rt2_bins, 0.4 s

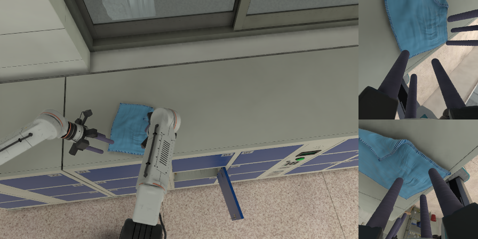R 688 -259 1055, 2 32 -95, -8 -94 -32, 66. L 651 -84 1085, 1 -57 -82, 2 -82 57, 58. Camera 343 -408 2153, 37 3 -93, 6 -100 0

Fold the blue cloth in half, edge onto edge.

0 120 120 139 174 122 138 135 147 117 119 128 128 121 127
